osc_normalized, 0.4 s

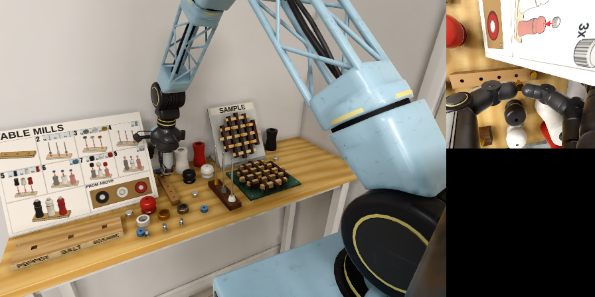R 746 211 74, 16 13 -98, 99 0 16, 5, tips 0 -17 158, 30 96 176, 0 12 160, -30 101 174. Base. Camera -73 313 547, 83 -34 -44, -38 -93 -1

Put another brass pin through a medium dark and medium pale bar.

[-0.041, -0.171, 0.514, 0.000, 0.000, 0.000, 1.00, 0.000, 0.000, 0.000, 0.000, 0.000, 0.000, 0.000, 0.000, 0.000, 0.000, -0.033, 0.016, 0.000, 0.000, 0.000]
